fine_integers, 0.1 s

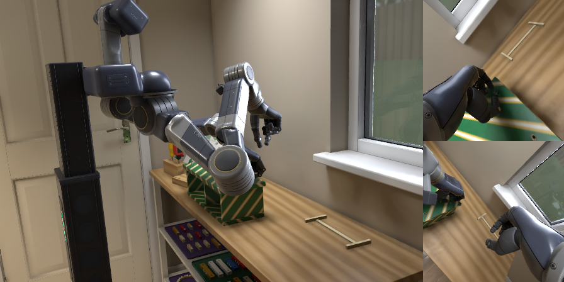R 403 -261 1091, 0 0 -100, 97 26 0, 7, tips 15 31 125, 15 62 125, 6 44 74, -10 40 66, -21 39 60. L 476 -72 913, 0 -1 -100, -91 41 0, 8, tips 18 -30 106, 18 -64 108, 6 -43 74, -10 -41 64, -21 -38 58. Base. Camera -253 -1188 1330, 45 87 -20, 88 -47 -6
40319,-26104,109149,-19117,-24896,-25,691,1476,3106,12452,1533,6234,12518,636,4359,7413,-1025,3991,6646,-2135,3903,5960,47553,-7199,91271,16970,-26373,43,799,1766,-3050,10617,1786,-6354,10816,614,-4343,7359,-973,-4144,6442,-2125,-3842,5811,0,0,0

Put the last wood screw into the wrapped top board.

40322,-26119,109141,-19122,-24902,-11,703,1452,3150,12403,1595,6203,12531,630,4415,7408,-1030,3989,6652,-2055,3932,5881,47532,-7193,92229,16969,-26371,53,838,1763,-3010,10569,1786,-6321,10812,610,-4364,7371,-973,-4041,6547,-2095,-3853,5833,0,-2,-3
